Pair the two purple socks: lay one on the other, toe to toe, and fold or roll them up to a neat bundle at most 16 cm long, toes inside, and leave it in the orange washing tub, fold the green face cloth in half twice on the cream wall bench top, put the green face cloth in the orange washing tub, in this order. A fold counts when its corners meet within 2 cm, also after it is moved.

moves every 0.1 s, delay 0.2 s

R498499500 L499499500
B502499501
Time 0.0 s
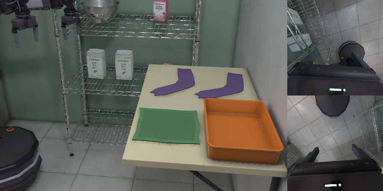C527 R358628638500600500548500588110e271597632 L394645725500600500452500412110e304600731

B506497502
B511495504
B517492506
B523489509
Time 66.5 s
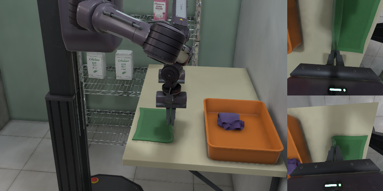C527 R523669520501600500400501508005e511567455 L527669573500600499400500508006e539562637

R465527503 L462527503
R474526502 L471526502500499501500
R482521502500499500500 L481521502
R491511502 L490512501
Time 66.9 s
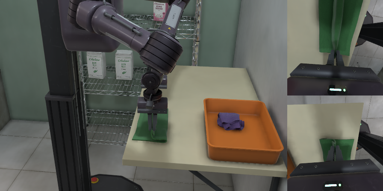C527 R506677521500600500400500505005e510573455 L509678575500600500400500505006e539571633

hold
R499500500
hold
hold
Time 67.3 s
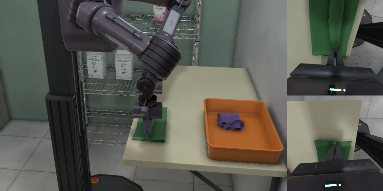C527 R503682521500600500400500505005e509577455 L506682575500600500400500505006e538576631

hold
R499499501500500500510 L498500501500500500504
R498499501500500500529 L498500501500500500527
R497499501 L497499501
R497499501500500500540 L497498501500500499540
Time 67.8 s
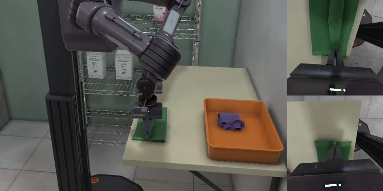C527 R503682521500600500400500505005e509577455 L505682575499600500400499505006e538576632

R497498501500500500540 L497498501500500499540
R497499501500500500527 L497499500500500500534
R498502500 L498502500
R498504500 L498504500
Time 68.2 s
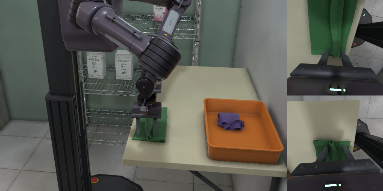C527 R502681522500600500400500505056e509577455 L504681575500600500400500505047e538576631

R498503500
hold
hold
L499500501
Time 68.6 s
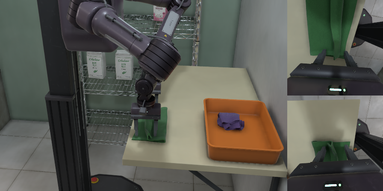C527 R501683521500600500400500505062e509578455 L504683575500600500400500505059e538577631

hold
R497499501500500500486 L497500501500500500488
R487499501e501500502 L488500501
R476498502500500499469 L477499501500500500471
R471491502 L470494502e501506490
R472483503500499500471 L471487502
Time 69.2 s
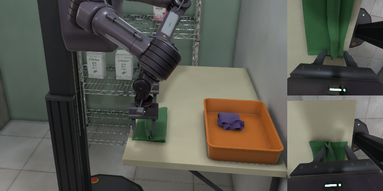C527 R498682522500600500400500505062e509578456 L501683575500600500400500505059e538578631

R489475511500491500500 L490476504
R508471521500482500500 L512469507
R518477533499472500507 L529476515500500500485
R520487542499464500511e531490547 L536486521
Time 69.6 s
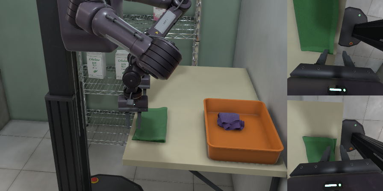C527 R490674525501600501400501495031e510578457 L493675576500600500400500505041e538579628

R518490545499460500500e527490549 L537490524500500500505
R517490545500460500505e521487549 L537491523500500500506
R517491544500461500500e520476550 L537491522
R518491543500461500505e515475548 L537491521
